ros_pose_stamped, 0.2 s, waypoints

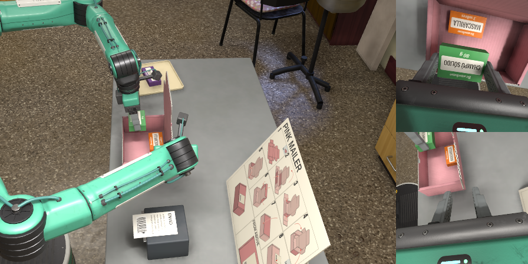R 665 -249 982, 6 73 -68, 100 -9 -1, 35. L 586 -7 919, 14 -1 -99, -6 -100 0, 76. Base. Camera 512 -1129 1847, 18 73 -66, 98 -20 5
right_pose: {position: {x: 0.6650, y: -0.2491, z: 0.9820}, orientation: {x: -0.677, y: -0.617, z: -0.293, w: 0.275}}
right_gripper: {position: 0.0352}
left_pose: {position: {x: 0.5857, y: -0.0070, z: 0.9189}, orientation: {x: 0.997, y: -0.028, z: 0.071, w: 0.004}}
left_gripper: {position: 0.0760}
base: {forward: 0.0000, left: 0.0000, turn_left: 0.000}

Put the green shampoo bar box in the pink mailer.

right_pose: {position: {x: 0.6649, y: -0.2496, z: 0.9818}, orientation: {x: -0.677, y: -0.617, z: -0.293, w: 0.275}}
left_pose: {position: {x: 0.5867, y: -0.0081, z: 0.9060}, orientation: {x: 0.997, y: -0.028, z: 0.071, w: 0.004}}
left_gripper: {position: 0.0743}
